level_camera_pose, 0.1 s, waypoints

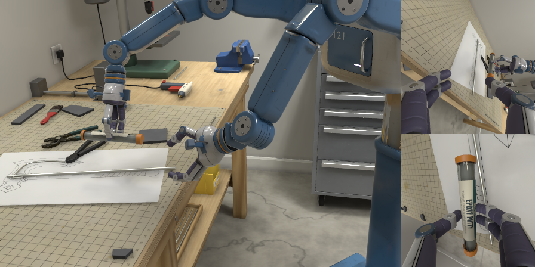R -287 553 1238, -11 91 -39, 15 41 90, 21, tips 0 -18 145, 12 20 146, -12 20 146. L -92 523 1011, -76 47 44, -10 -76 64, 62, tips 0 40 146, 12 -39 146, -12 -39 146. Camera 680, -2 41 91, 100 6 0
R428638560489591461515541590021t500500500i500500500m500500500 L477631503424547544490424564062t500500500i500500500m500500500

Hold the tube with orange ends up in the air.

R433638542491587452540547579007t500526487i500480492m500480492 L471632511418530548503417556062
